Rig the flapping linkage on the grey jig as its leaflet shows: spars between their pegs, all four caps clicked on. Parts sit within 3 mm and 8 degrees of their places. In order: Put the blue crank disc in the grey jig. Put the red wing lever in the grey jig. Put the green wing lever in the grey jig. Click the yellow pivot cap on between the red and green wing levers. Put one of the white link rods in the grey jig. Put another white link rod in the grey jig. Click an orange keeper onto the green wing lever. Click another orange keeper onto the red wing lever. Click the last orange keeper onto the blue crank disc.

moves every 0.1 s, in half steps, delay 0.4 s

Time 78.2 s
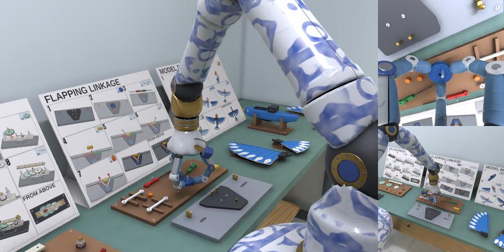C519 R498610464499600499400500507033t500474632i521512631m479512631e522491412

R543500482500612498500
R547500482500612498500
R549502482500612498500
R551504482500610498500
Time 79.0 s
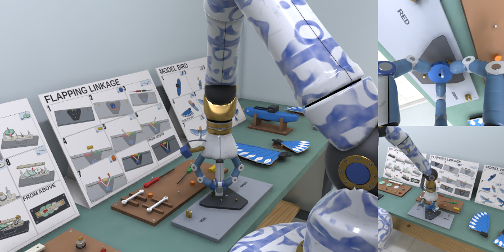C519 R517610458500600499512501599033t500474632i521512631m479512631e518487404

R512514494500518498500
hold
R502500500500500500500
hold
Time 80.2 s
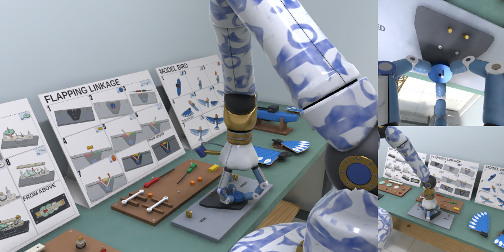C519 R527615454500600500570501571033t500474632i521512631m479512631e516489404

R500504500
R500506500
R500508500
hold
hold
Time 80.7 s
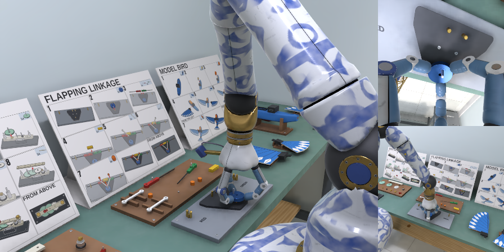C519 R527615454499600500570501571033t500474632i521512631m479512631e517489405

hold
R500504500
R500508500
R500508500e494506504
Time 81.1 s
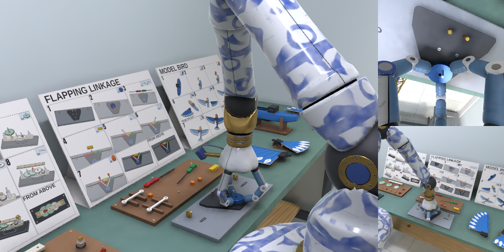C519 R527616454499600500570501571033t500474632i521512631m479512631e516490406

Re496504500
hold
hold
Rt500503499i496498498m504497498
Rt500501500i499499500m502499500
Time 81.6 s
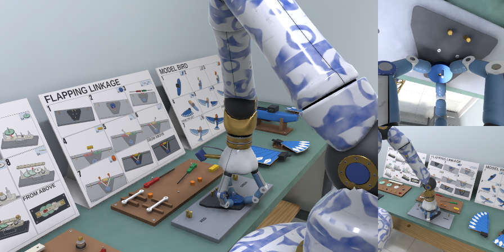C519 R527617455499600500570501571033t500475631i521512631m479512631e516490406

Rt500499500i501500500m499500500
Rt500498500i501501500m499501500
Rt500498500i501501500m498501500
Rt500498500i502501500m498501500
Rt500498500i502501500m498501500
Rt500498500i502501500m498501500
R500498500t500498500i502501500m498501500
R498484502500496502500
R490468506500488502500i501501501
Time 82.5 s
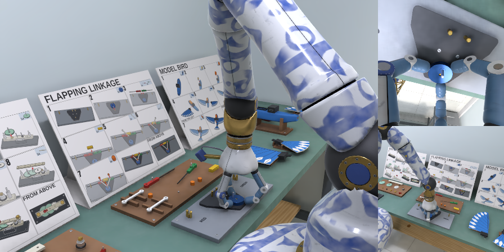C519 R527617454499600500570501571038t500472631i523513631m477513631e516490406

R463458523500466500500t500500501m500501501
R433454539500442500500
R412462551500418500500
R402474558500404500500
R400486560500396500500m499500500e479530527
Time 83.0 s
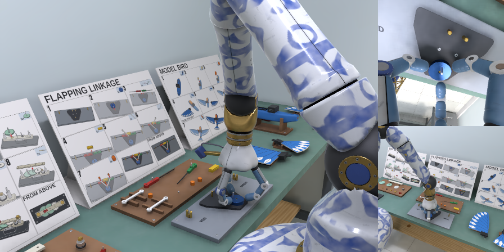C519 R526614455498600500568501574042t500470631i525514631m475514631e517489404

R400490558500394502500e479536533
R400494556500394502500
R398500558500396502500
R402506558500408502500
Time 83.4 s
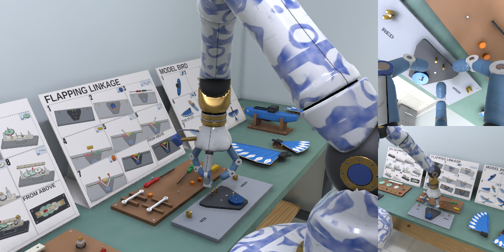C519 R510606464499600499520501598043t500470632i525514632m475515632e515490404

R410510553500426502500
R435516538502452502500
R461520521502474502500
R484516509
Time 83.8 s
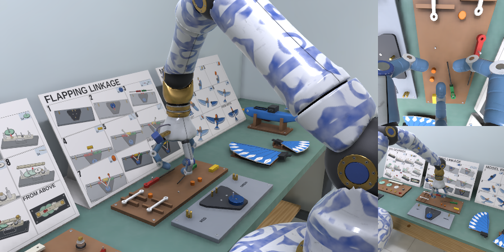C519 R489605476500600499447501585043t500470632i525514632m474515632e510499412

hold
R500500500500500502500
hold
hold
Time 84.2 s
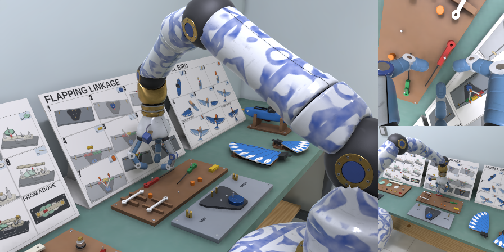C519 R475608484501600499418502557043t500470632i525514632m474515632e507510419

R500510500t500504500i498499500m502499500
R498522498t500506500i496498500m504498500
R498530498502500502500
R498528498t500504500i496498500m504498500
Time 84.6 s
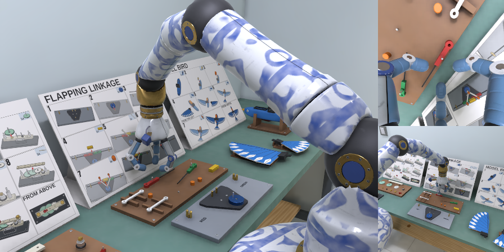C519 R474609485500600499418501557043t500470632i525514632m474515632e507511420

R500526498i496498500m504498500
R500524500t500502500m504498500
R500522500500498500500t500500499i498499499m502498499
R500518500t500507496i490494494m510494494
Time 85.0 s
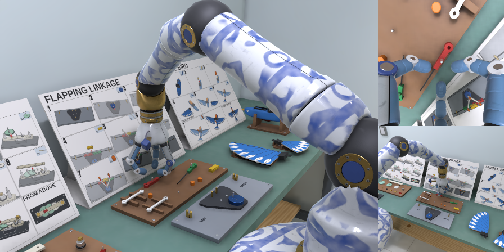C519 R474612484500600499418500557035t500475632i522513632m477513632e506513420

Rt500499500i499499500m501499500
R500502500t500505499i493496497m507496497
Rt500498502i505502503m496502503
Rt500499502
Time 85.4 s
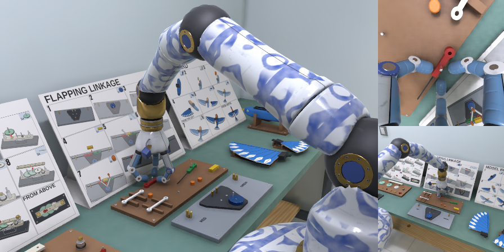C519 R474618484499600499417500556028t500478632i519511632m481511632e506515421

Ri505503503
Rt500502501i499500501m501499501
Rt500505501i496498501m504498501
hold
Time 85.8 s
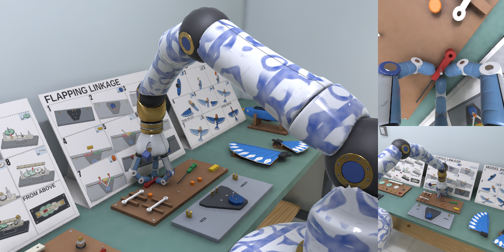C519 R474619484499600499417500556017t500481631i513508630m486508630e506516422

Rt500504500i496498500m504498500
Rt500499500i495497500m505498500
Rm500500499
Ri496497500m499500500
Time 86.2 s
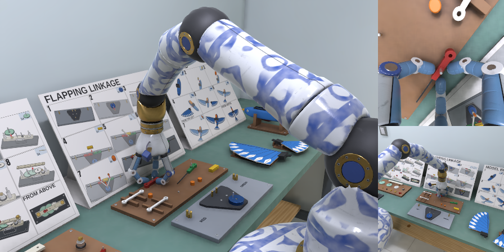C519 R474619484499600499417500556021t500482632i516509632m484509632e506516422

Rt500502499i499499499m501499499
Rt500504498i498498498m505497498
hold
R500500500m503497499
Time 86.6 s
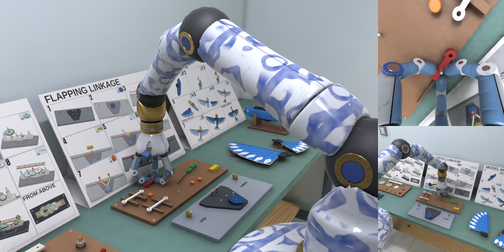C519 R474619484499600500417500556013t500483633i511507633m488507633e506516422

R500492500500504500500m501498499
R502482498500508500500
R510472492500526500500
R519468483500548500500
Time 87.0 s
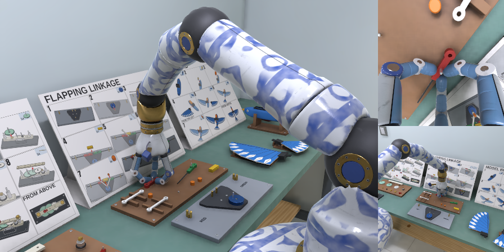C519 R474619484499600499417500556011t500484632i510506632m490507631e506516422

R531468473500576500500
R541472464500598500500i499497499m500497500e490458456
R545478462498610498500
R543484462498612498500
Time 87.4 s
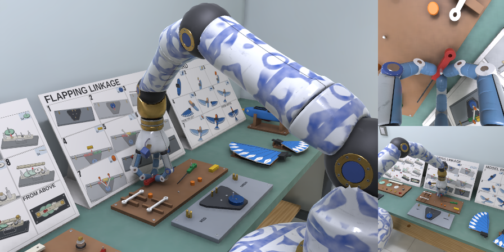C519 R475616484499600499422500563010t500484632i510507632m491507632e506513420

R543490462500614498500
R541492464500614498500
R539494465500614498500
R539496465500614498500
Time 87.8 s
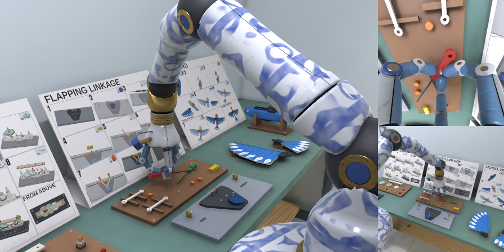C519 R482610477499600500476500597010t500484632i510506632m490506632e505504412

R539496465500614498500e483494463
R541498464500614500500e481498463
R543500462500614500500
R545502460500612498500
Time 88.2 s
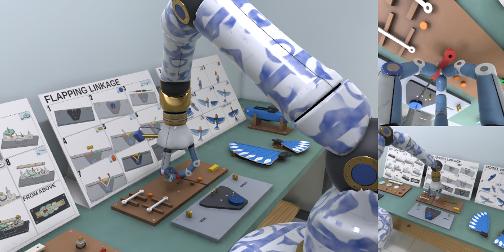C519 R490608470499600500555500584010t500484632i510506632m490506632e503500404

R546504458498608498500
R546508458500598498500
R537514467500572498500
R523518477500542498500
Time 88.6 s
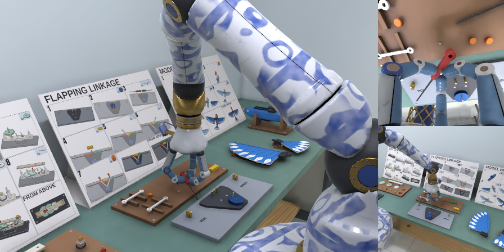C519 R499608462499600500599501517010t500484632i510506632m490506632e500498396

R512516490498518498500i498498498m502498498
hold
R502500500500500500500
R500498500
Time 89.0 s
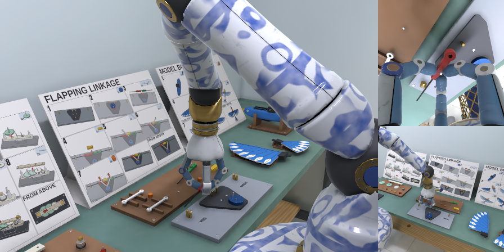C519 R507610454499600500587501450010t500484632i510506632m490506632e497498391

hold
hold
R498506500498500502500
R496510498
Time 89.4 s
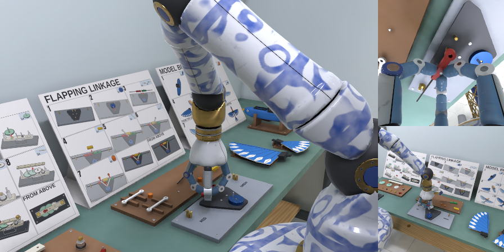C519 R509612453500600499582500443010t500484632i509506632m491506632e497498391

R498510500498500502500
R498508500
R500506500
hold
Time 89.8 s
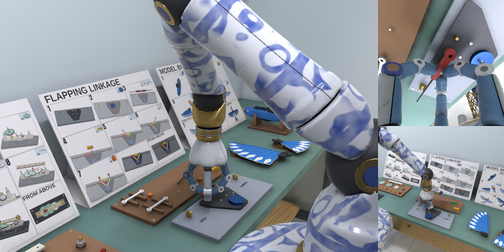C519 R508612453499600499582500443010t500484632i509506632m491506632e497499391

hold
hold
R500506500
R500514500500500502500e494510506
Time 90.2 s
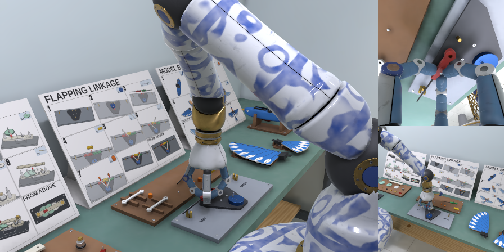C519 R508614453498600498582500443010t500484632i509506632m491506632e497499392

R500516500
R500512500
R502506500
hold
hold
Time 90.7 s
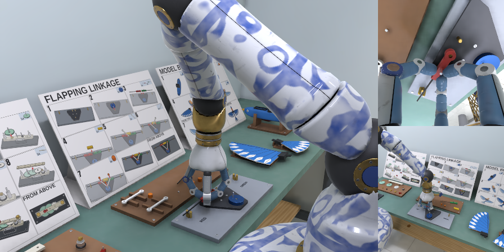C519 R508616453498600498583501444010t500484632i509506632m491507632e496500393

Rt500502499i499499499m501498499
Rt500501500i500499500m500499500
Rt500499500i501500500m499500500
Ri501501500m499501500
Rt500498500i502501500m498501500
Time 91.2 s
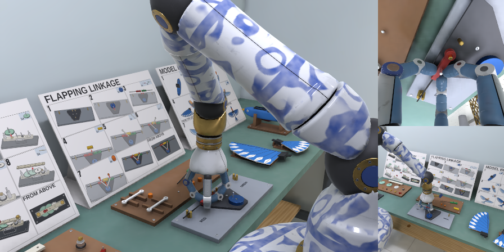C519 R508617453497600498583501444010t500484632i509506631m491506632e496501394

Rt500497500i503501500m497502500
Rt500494500i507503500m493503500
Rt500494501i507503501
Rt500495501m495502501
hold
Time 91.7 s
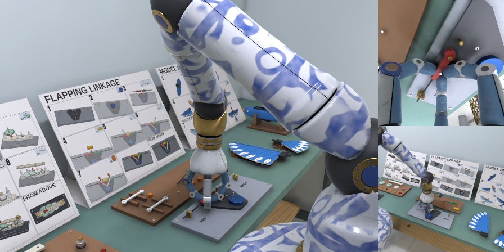C519 R508617453497600498583501444012t500482632i510507631m490507632e496501394

R500498500i503501501
R498486504t500503500
R497472514500498500500m499500500
R494466544500494500500t500503500
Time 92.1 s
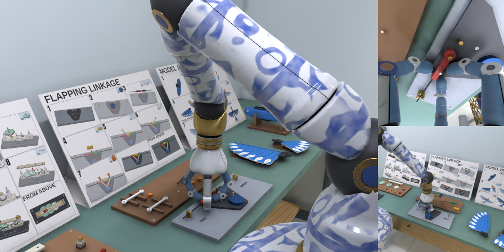C519 R508617453497600498582501443025t500477632i516510632m484510632e496501394

R487468577500492498500
R484476605500488498500
R480486617500486500500i499500500
R481496625502484500500
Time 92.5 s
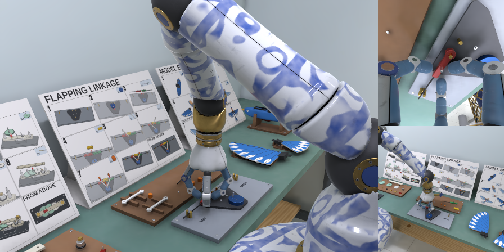C519 R508614454497600498583501444027t500478633i518511632m482511632e496500393

R481502625502482500500
R482510615504486500500
R486516599504490502500
R488524566502494502500
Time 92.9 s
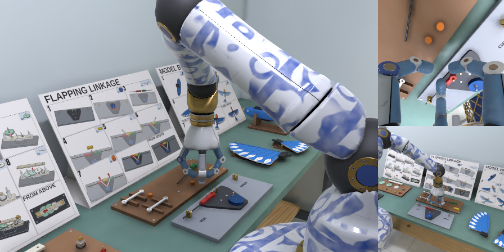C519 R505609473499600498587500451027t500479633i519511633m482510632e497507404

R493526534502496502500e507538526
R496518512
hold
hold
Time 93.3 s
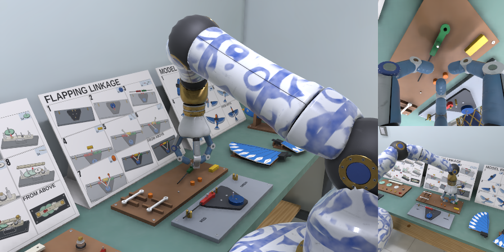C519 R501610496501600498592499460026t500479633i518511632m482510632e502521421

R500500500
R498502500
R496512500502498502500
R496522498
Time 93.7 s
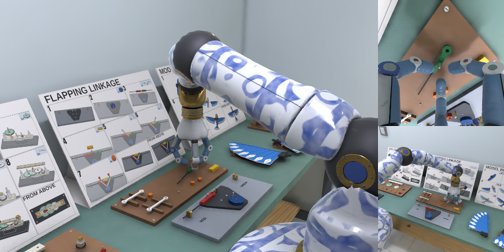C519 R501614501500600499592499462026t500479633i518511632m482510632e503526424

R496524498
R498518498
R500510500
hold
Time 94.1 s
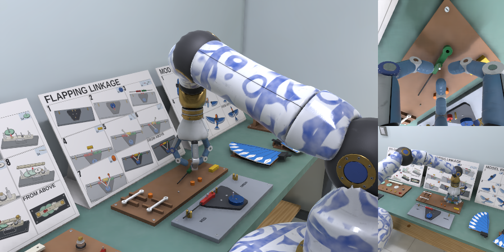C519 R500615501500600500593500462026t500479633i518511632m482510632e503526424

Ri501500500
hold
Rt500503500i498498500m502499500
Rt500505500i496498500m504498500
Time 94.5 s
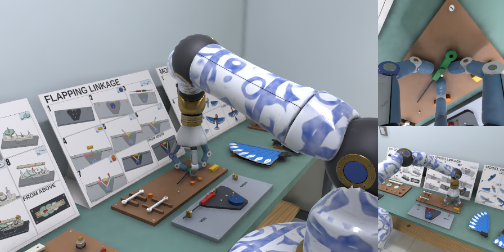C519 R500619501499600500593501463026t500479632i518511632m482510632e502528425

Ri496498500
Rt500504500i496498500m504498500
Rt500503500i496498500m504498500
Rt500498500i496498500
Ri501500500m504497500
hold
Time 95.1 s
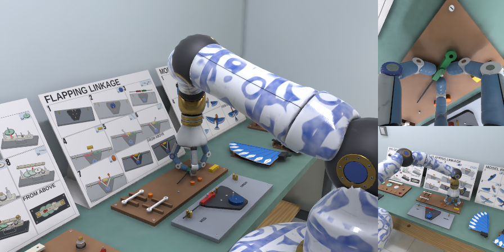C519 R500619501499600500593501463019t500483632i515509632m485509632e502528425

Rm504497500
Rt500501500i499499500m500499500
Rt500503499i496497498m501499498
hold
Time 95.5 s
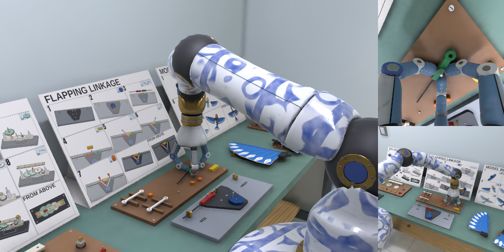C519 R500619501499600500593501463014t500483632i512508632m488507632e502528425

R502500500t500503499m502499499
R502492500500498500500
R502484498500492500500i499499500m501498500
R502476496500478500500m501497499
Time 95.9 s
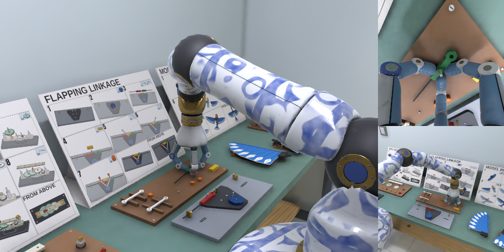C519 R500619501499600500593501463013t500483632i512507632m491506632e502528425

R506472490500460500500
R513470479500434500500
R521472469498410500500
R523476467498396500500e513450481
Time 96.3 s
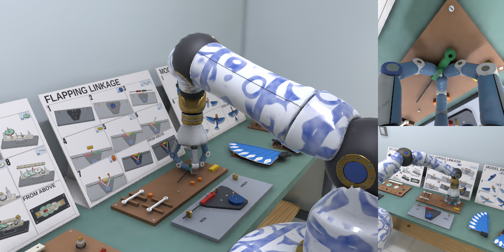C519 R500617500499600500594501465010t500483632i510507631m492506632e502526424

R525482467500392500500
R523488465500392498500
R523490467500392498500
R521492467498392500500
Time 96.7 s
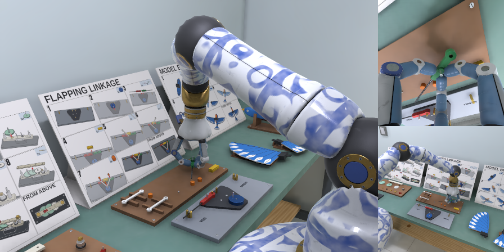C519 R502612497499600500600501508010t500483632i510507631m491506632e504518422

R523494467498392500500
R523496467498392500500e532462491
R523496465498392498500
R523498463500392498500t500503499i499498500m501497499
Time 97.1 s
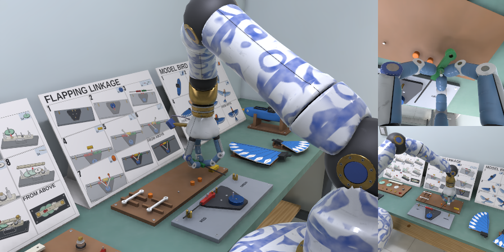C519 R507609490499600501566500576010t500483632i510507631m491506632e508507418

R525500463500392500500
R527504461498398500500
R525508463498410500500
R519514471498434500500
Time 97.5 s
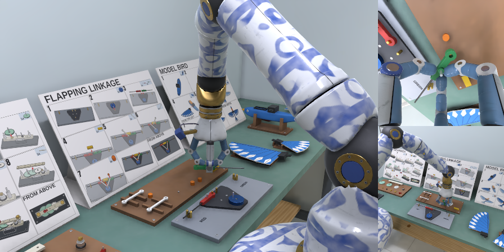C519 R512608483499600500493500600010t500483632i510507631m491506632e516499417

R511518482500460500500
R506514492500482500500
hold
hold
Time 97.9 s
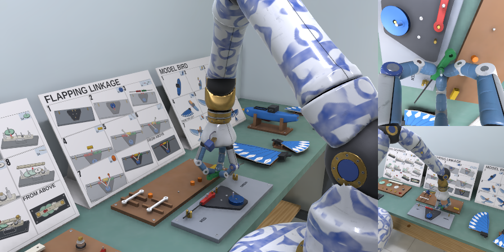C519 R518609475499600500429500570010t500483632i510507632m491506632e525492415

hold
R500504500498498502500
R500508500496494504500
R500510502
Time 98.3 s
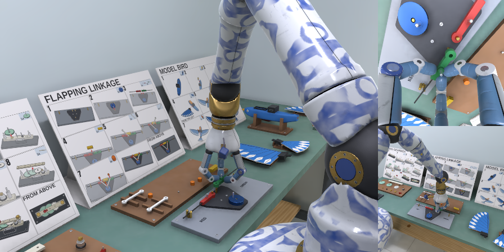C519 R519612473499600500417499556010t500483632i510506632m491506632e527491416

R500508502
R500504500
hold
R500500500
R500500500500498500500
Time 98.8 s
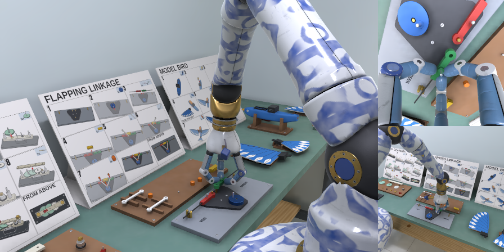C519 R519613473497600498416499554010t500483632i510506632m491506632e528492418

hold
hold
R500506500
R500514500
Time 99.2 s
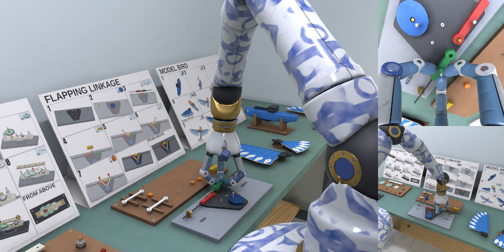C519 R519614473497600498416499554010t500483632i510506632m491506632e528492418

R500516500
R500512500500502502500
R500506500
R500502500500500500500
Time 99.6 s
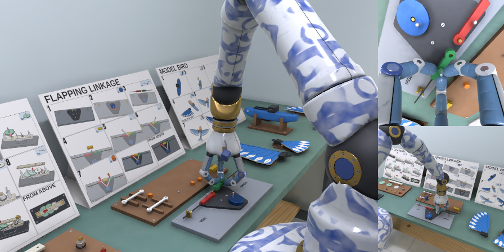C519 R519614473497600498415499553010t500483632i510506632m491506632e528493419

hold
Rt500503498i500498499
hold
Rt500501500i500499500m500499500
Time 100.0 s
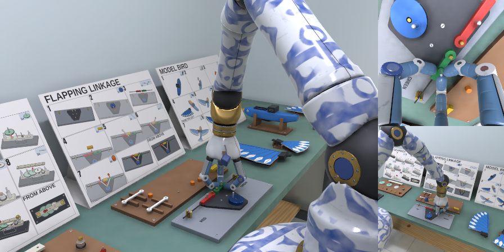C519 R519617473497600498416498554010t500484632i510506632m491506632e528494420

Rt500499500i501500500m499500500
Rt500498500i501501500m499501500
Rt500498500i502501500m498501500
Rt500497500i503501500m497501500
Rt500494500i507504500m493504500
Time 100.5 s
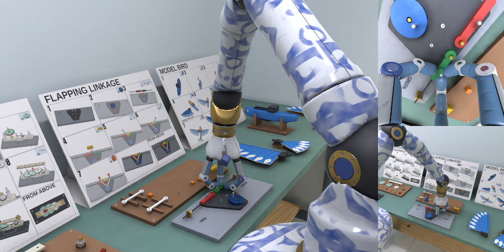C519 R519617473497600498416499554010t500483632i510506632m491506632e528494420

Rt500490502i509505500m490505500
Rt500490502
Rt500492502m494503501
Rt500494501
